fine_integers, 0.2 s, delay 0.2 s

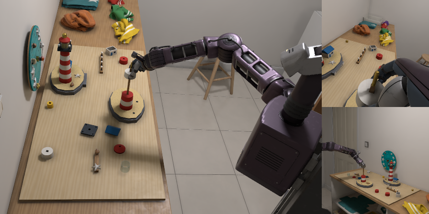R 689 -156 225, 39 25 -88, 54 -84 0, 43, tips 13 10 105, 20 65 105, 5 66 106, -8 35 47, -18 35 43. Base. Camera 44 798 1032, 34 -69 -64, -81 -56 17
68873,-15632,22520,-28066,-8277,-6946,4271,1302,1011,10481,2007,6523,10524,516,6561,10555,-823,3549,4732,-1847,3547,4289,0,0,0

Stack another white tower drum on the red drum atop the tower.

68814,-15678,15210,-28057,-8276,-6965,2783,1378,2362,10353,1902,5844,10452,509,5876,10421,-828,3559,4710,-1823,3553,4297,11,1,0
